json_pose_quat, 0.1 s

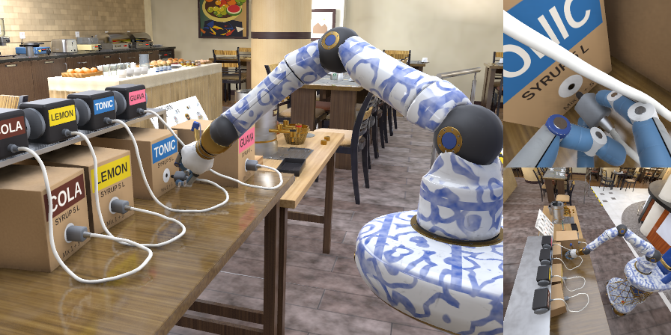R 764 -228 860, 71 -35 -61, -70 -39 -59, 31, tips 0 28 103, 20 9 150, -20 8 150. Base. Camera 102 902 1252, 36 -89 -28, -93 -37 0
{"arm": {"position": [0.764, -0.228, 0.860], "rotation": [0.086, -0.714, 0.545, -0.431], "gripper": 0.031, "thumb": [0.000, 0.028, 0.103], "index": [0.020, 0.009, 0.150], "middle": [-0.020, 0.008, 0.150]}, "base": [0.000, 0.000, 0.000]}

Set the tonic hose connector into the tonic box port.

{"arm": {"position": [0.768, -0.228, 0.861], "gripper": 0.016, "thumb": [0.000, 0.028, 0.102], "index": [0.009, 0.007, 0.147], "middle": [-0.009, 0.006, 0.146]}}
